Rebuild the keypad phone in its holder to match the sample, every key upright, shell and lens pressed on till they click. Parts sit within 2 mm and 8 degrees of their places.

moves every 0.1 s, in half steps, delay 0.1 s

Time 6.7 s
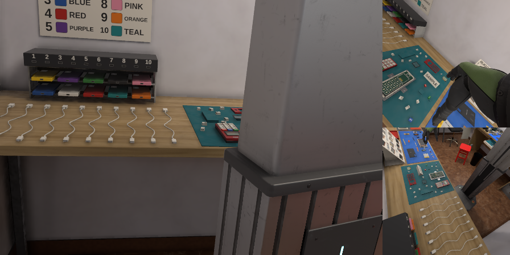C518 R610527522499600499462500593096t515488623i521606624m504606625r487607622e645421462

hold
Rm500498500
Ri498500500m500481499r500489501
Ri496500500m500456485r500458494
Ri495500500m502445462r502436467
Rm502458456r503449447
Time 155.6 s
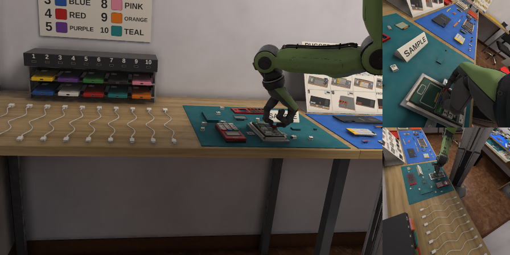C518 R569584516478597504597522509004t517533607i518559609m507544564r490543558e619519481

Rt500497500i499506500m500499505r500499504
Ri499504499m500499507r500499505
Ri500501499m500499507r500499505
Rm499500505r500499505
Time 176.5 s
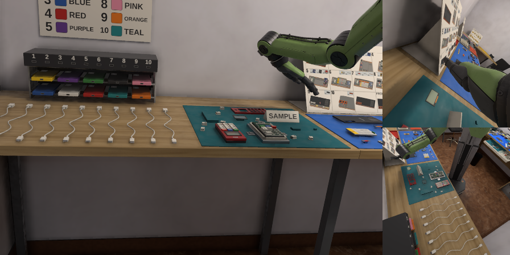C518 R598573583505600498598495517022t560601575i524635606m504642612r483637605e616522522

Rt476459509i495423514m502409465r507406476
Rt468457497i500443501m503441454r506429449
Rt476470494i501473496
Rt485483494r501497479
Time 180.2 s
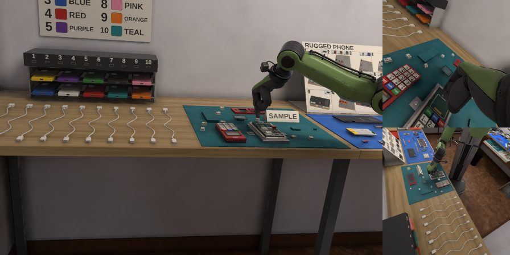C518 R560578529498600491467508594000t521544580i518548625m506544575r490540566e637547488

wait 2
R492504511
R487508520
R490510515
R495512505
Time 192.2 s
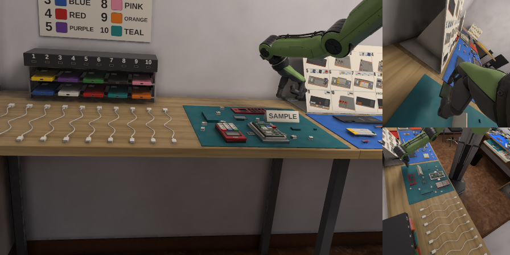C518 R600576584502600494599499512024t516520607i517574608m506544567r490541559e611514523

R500454498m500501498r500501499e500456500
R498460498e498456500
R500472498e496462497
R500488500
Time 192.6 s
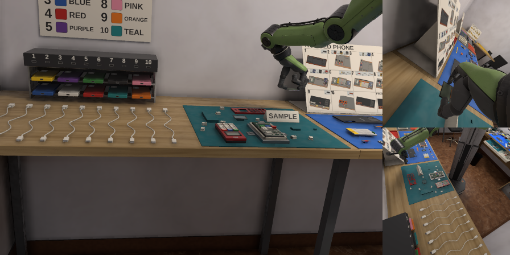C518 R600567584501600494599499512024t516520607i517574608m506545564r490542558e611504523

hold
hold
hold
hold
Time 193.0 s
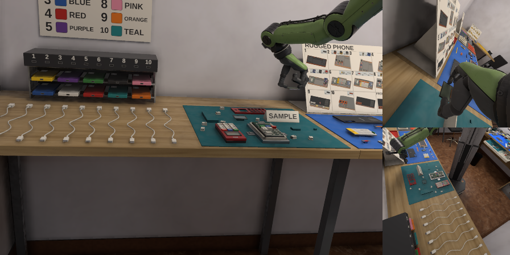C518 R600567584501600494599499512024t516520607i517574608m506545564r490542558e610501523

R484506473506506499500
R466516444513512496500
R457524423516516498500
R456526417520518501500
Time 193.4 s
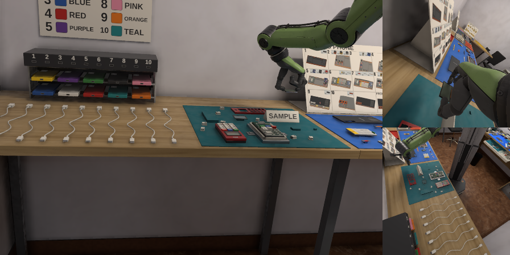C518 R595569577502600500600498506024t516520607i517574608m506545564r490542558e611506519

R452526414521518507500
R452526414521516511500
R452530412520518515500
R454530414518518517500
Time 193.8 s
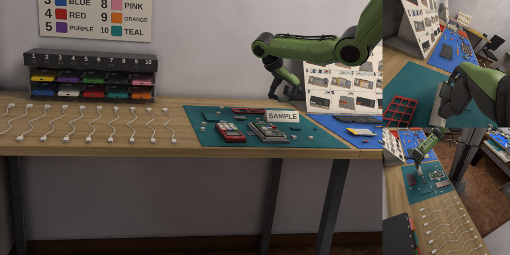C518 R585575559497599516600504494024t516520607i517574608m506545564r490542558e615517508

R463524436512516516500
R474518460506514511500
R485510482
R493504493
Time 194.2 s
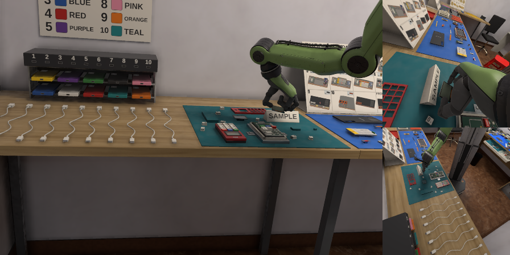C518 R578579548490596525597514483024t516520607i517574608m506545564r490542558e617524498

R496500499
R498500500
B499500501
B494500510
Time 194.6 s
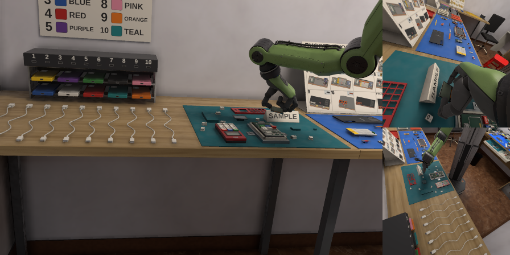C518 R578579547490596525597514483024t516520607i517574608m506545564r490542558e616524498

B485500527
R500498498 B474499548
B467498567
B464497575
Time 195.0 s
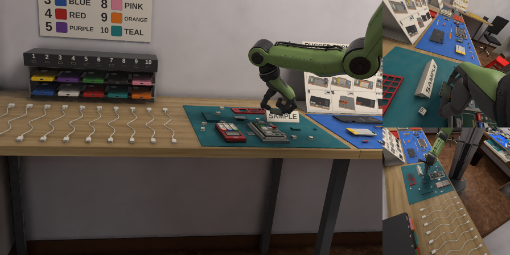C518 R575580541488596524598514490024t516520607i517574608m506545564r490542558e617524495

B465497572
B470497562
B479498546
B489498526
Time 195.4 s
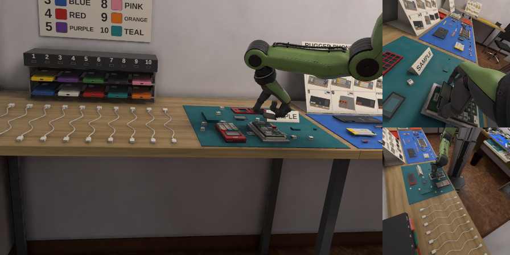C518 R565579525484596522599515508024t516520607i517574608m506545564r490542558e615524487

hold
R498502502
hold
hold
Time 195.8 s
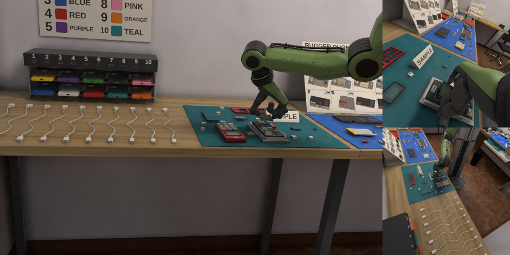C518 R563580522484596521598514511024t516520607i517574608m506545564r490542558e613524485

hold
hold
hold
B500500500
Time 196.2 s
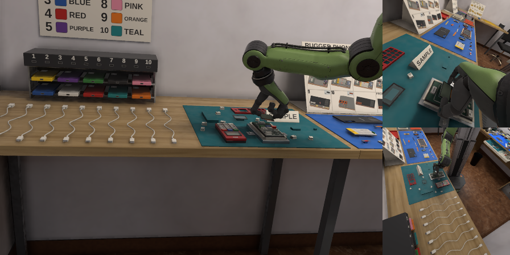C518 R564579522484596521598514510024t516520607i517574608m506545564r490542558e614524485

hold
hold
hold
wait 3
R495512503491502491500
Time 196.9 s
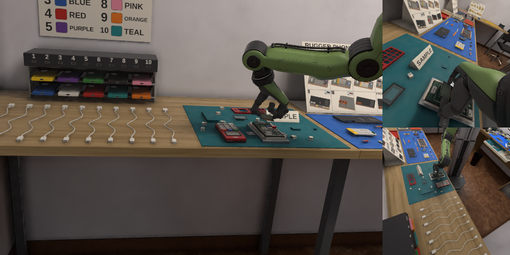C518 R564579522484596521598514510024t516520607i517574608m506545564r490542558e614524485

R493524505484504483500
R493524505488502488500
R498518502495500495500
R502512500
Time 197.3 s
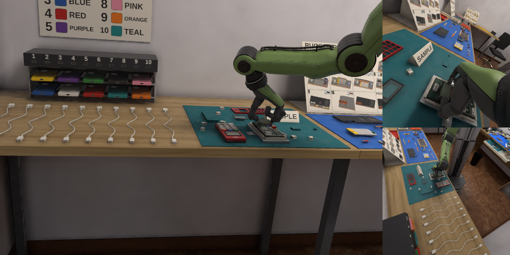C518 R563584523492599514599507508024t516520607i517574608m506545564r490542558e607521485

R500506498
hold
hold
R502500498
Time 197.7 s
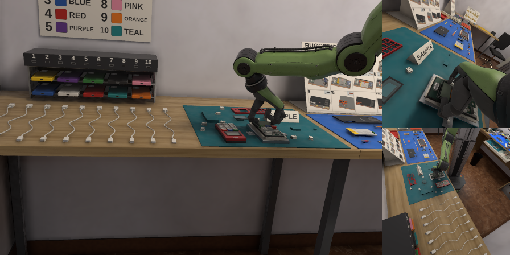C518 R563585523492599513599507508024t516520607i517574608m506545564r490542558e606521485

R505500497
Rt501504499i500496499
hold
hold
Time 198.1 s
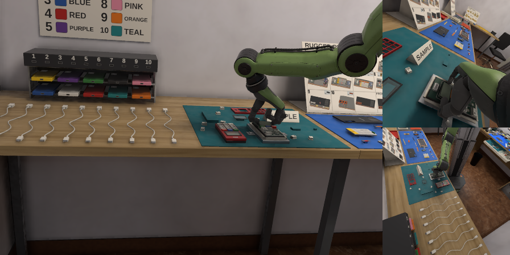C518 R563585522492599514599507508024t517520607i517574608m506545564r490542558e606521485

Rt500502500i500498500
Rt499498500i500502500m500499502r500499502
Rt499493501i499507501m500499505r500499505
Ri499506500m500500506r500499506
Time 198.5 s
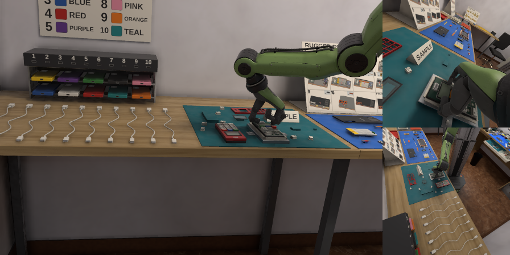C518 R563585522492599514599507508022t517521606i517572607m506544565r490541559e606522485

Rm500500506r500499505
Rm500500505r500499503
Rr500500502
Rm500500502
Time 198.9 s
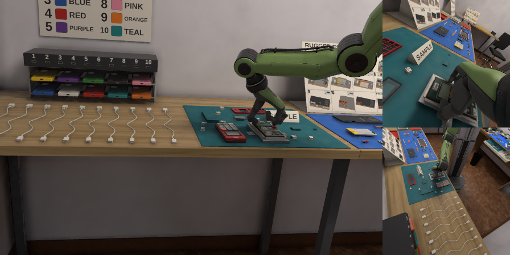C518 R563585522492599513599507508030t516516607i516577607m506544573r490540565e606522485

hold
hold
R500488498504500503500t501508499i501492500
R500478498509500507500t500507500i500498500
R502476498509500509500t500503499i501497499m500500499r500500499
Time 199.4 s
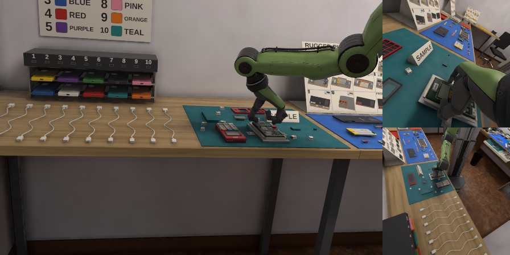C518 R563584522490598515599508508024t517519607i516574607m506544574r490540566e607522485

R502480498507500507500t500502500i501495500m500500501r500500501
R500488500503500505500i500495501
Ri500496501m500500501r500500501
Rt500503500i500497500
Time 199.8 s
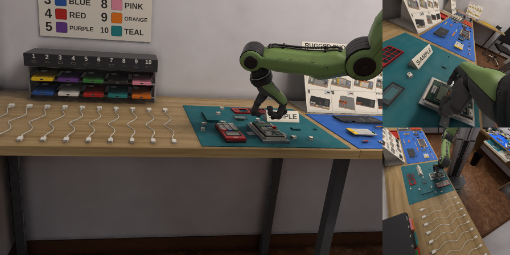C518 R563580522486597520599513509018t517523607i517569608m506544575r490540566e612523485

R500500500500500500500t500503500
Rt500503500
Rt500500499i500499500
Rt500499500 B503500502
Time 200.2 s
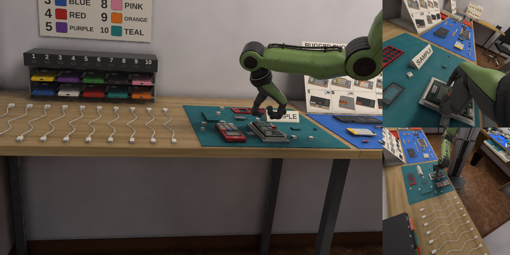C518 R563580522486597520599513509014t517526607i517567608m506544575r490540566e612523485

Rt501500500i500499500 B510500508
Rt501503500i501497499m500500498r500500498 B520500516
Rt500501500i500499500m500500499r500500499 B530501524
Rt500501500i500501500m499500500 B539501531
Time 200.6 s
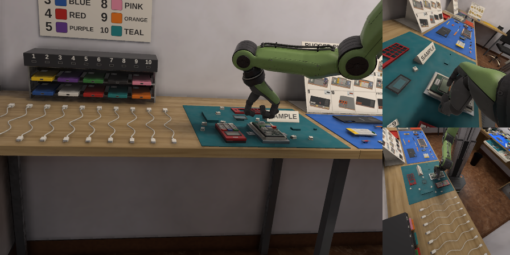C518 R554580521485597519598513512012t517527606i518565607m506544574r490540566e606523485

Rm500500501r500500501 B547502536
R498500498t500501500i500501500 B554502542
R498500498 B559503546
B563503549
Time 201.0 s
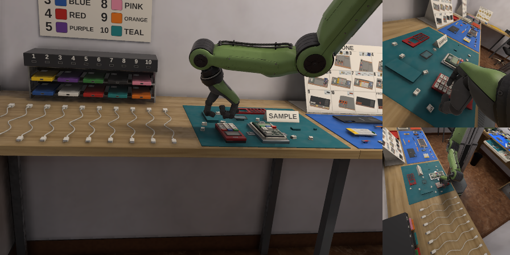C518 R520580512483597517596513523012t517527606i518567608m506544574r490540566e578523483

B567503551
B569503552
B570504554
B568504554
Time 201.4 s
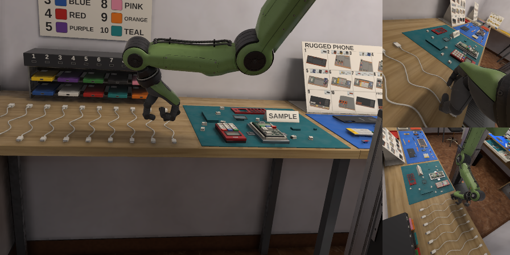C518 R475580494481597515592513538012t517528606i518567608m506544574r490540566e538523475

B566503550
B562503546
B558503545
B552502540
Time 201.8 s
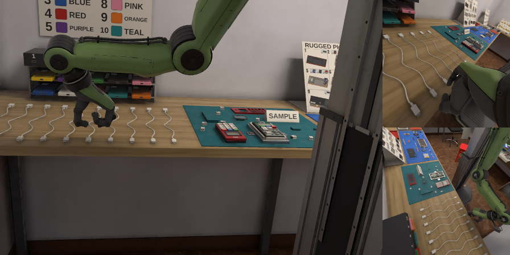C518 R436580470479597511585512552012t517528606i518567608m506544574r490540566e500523460

B544502533
B536501527
B527501520
B518501513
